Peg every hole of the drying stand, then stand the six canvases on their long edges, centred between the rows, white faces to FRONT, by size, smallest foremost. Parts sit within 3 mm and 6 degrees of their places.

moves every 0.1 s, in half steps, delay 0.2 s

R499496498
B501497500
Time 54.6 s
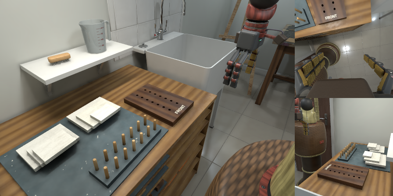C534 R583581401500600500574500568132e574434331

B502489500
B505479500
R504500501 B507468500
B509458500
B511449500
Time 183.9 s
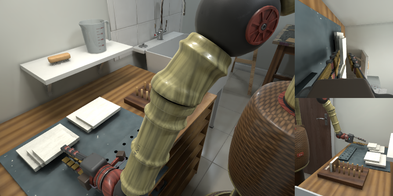C534 R435621346420520557483402512030e533513323

R480508518
R473512524500498500500
R473512524
R477506521
R482502517
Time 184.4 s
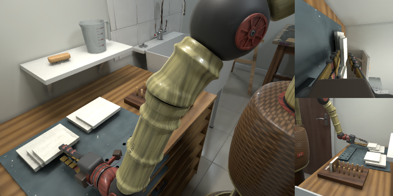C534 R429624350420521557483402512030e530517326

R488490509
R497482503
R502478499
R504480501
R502486499
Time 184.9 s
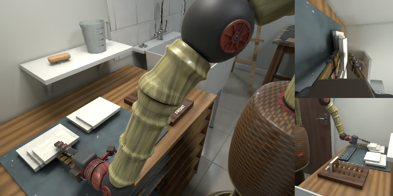C534 R425623353420521556483402512030e529516328

hold
hold
R502494499500500500470
hold
hold
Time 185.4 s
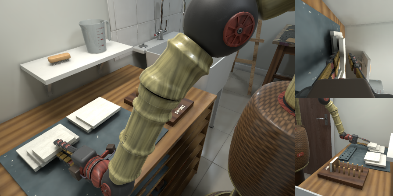C534 R425622353420521556483402512030e530515328

hold
hold
hold
hold
hold
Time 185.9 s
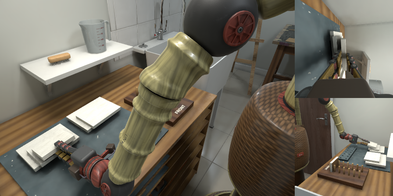C534 R425622353420521556483402512015e530515328

hold
hold
R510480508498502501500
R522464519497506503500
R540452535490516509500
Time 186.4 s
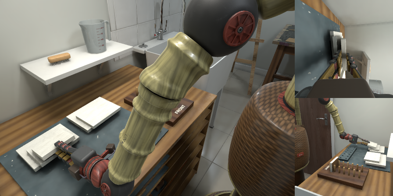C534 R426621353420521556483402512015e530514328

R557454549483528513500
R562458556476540519500
R562466556473548522500
R559472552471552524500
R559474552469552525500
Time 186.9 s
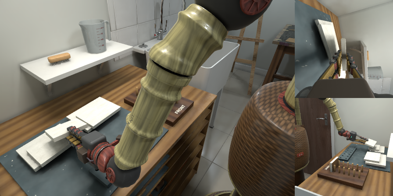C534 R438611365432523570498404529015e534503330

R561476552467552525500
R561476552467552525500
R561478552469554525500
R559480552469554525500
R559480551467552525500
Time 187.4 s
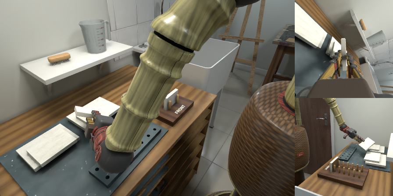C534 R453606379463534586536420548015e537494333

R561480550467552523500
R563480551467552523500
R561482550467552525500
R561484550469552525500
R561484550469552523500
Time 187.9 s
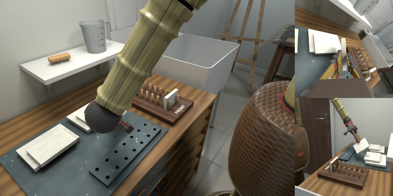C534 R469601392493555583573446542015e542481344

R561486550467552523500
R560484548467552525500
R560484548467552525500
R560486548467550523500
R559486551467550523500
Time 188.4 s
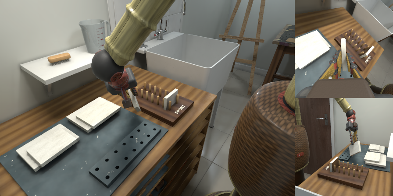C534 R484599405513578561596474513015e551468359

R559488551469550523500
R558486549469550525500
R558488549469550525500
R559488551469550525500e547484554
R562490554469548523500e545488552
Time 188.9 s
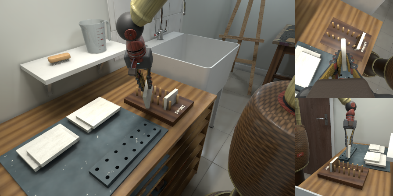C534 R500596419514595528596494472015e564459373

R566492555474542519500e542492549
R564494555481532513500e535496545
R555504543489518507500e521504534
R537506530497508503500e508508523
R518506514e499508513
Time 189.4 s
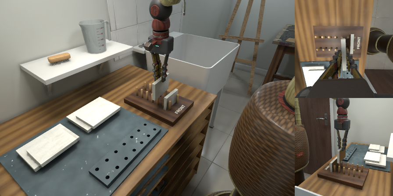C534 R516595433502600501580499440015e576456385

Re495506505
R502496499
hold
R504496501
R504502501
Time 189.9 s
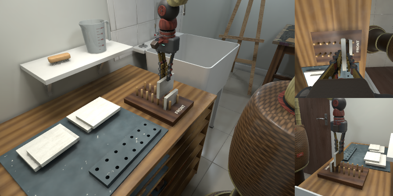C534 R519597436502600500579499438015e577456386

R502508501501500502500
R502512499
R502512499
R504516499
R504518499
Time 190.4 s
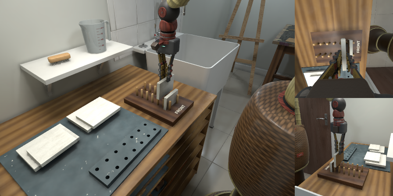C534 R519599436501600500579500438015e576458386

R504526499
R502532499
R502534499
R502530499
R504522499
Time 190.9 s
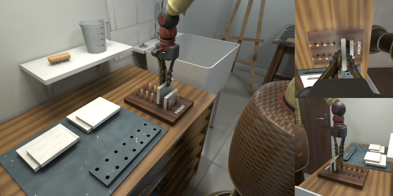C534 R519607436501600500579499439015e573462389

R504514499501500502500
hold
hold
R502498499500500500500
hold
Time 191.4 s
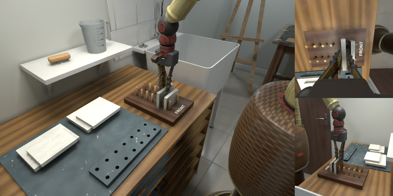C534 R519611436501600501579500438015e572464390

hold
hold
R502498499500500500510
hold
hold
hold
